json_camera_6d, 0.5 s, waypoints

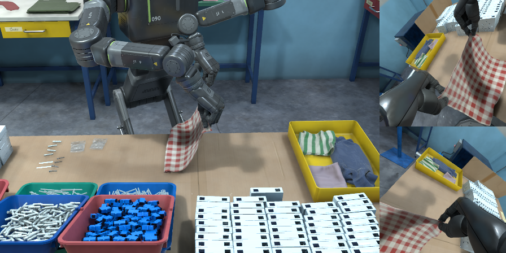R 52 -8 1197, -12 81 58, 98 20 -8, 0, tips 12 44 124, 19 53 126, 6 45 63, -10 43 56, -22 42 51. L 42 -131 1394, -15 83 54, -83 -40 40, 0, tips 15 -40 123, 16 -54 124, 7 -45 63, -10 -43 56, -22 -42 51. Base. Camera 808, -1 -85 -53
{"right": {"position": [0.052, -0.008, 1.197], "rotation": [0.183, -0.556, 0.811, 0.976, 0.199, -0.084], "gripper": 0.000, "thumb": [0.012, 0.044, 0.124], "index": [0.019, 0.053, 0.126], "middle": [0.006, 0.045, 0.063], "ring": [-0.010, 0.043, 0.056], "little": [-0.022, 0.042, 0.051]}, "left": {"position": [0.042, -0.131, 1.394], "rotation": [-0.545, 0.388, -0.743, -0.826, -0.402, 0.395], "gripper": 0.000, "thumb": [0.015, -0.040, 0.123], "index": [0.016, -0.054, 0.124], "middle": [0.007, -0.045, 0.063], "ring": [-0.010, -0.043, 0.056], "little": [-0.022, -0.042, 0.051]}, "base": [0.000, 0.000, 0.000]}

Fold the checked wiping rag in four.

{"right": {"position": [0.105, 0.022, 1.219], "rotation": [0.184, -0.548, 0.816, 0.972, 0.226, -0.067], "gripper": 0.000, "thumb": [0.017, 0.056, 0.120], "index": [0.019, 0.037, 0.120], "middle": [0.006, 0.044, 0.063], "ring": [-0.010, 0.043, 0.056], "little": [-0.021, 0.041, 0.052]}, "left": {"position": [0.096, -0.100, 1.415], "rotation": [-0.540, 0.389, -0.746, -0.824, -0.423, 0.376], "gripper": 0.000, "thumb": [0.016, -0.049, 0.120], "index": [0.018, -0.046, 0.121], "middle": [0.007, -0.045, 0.063], "ring": [-0.011, -0.043, 0.056], "little": [-0.022, -0.042, 0.051]}, "base": [0.000, 0.000, 0.000]}
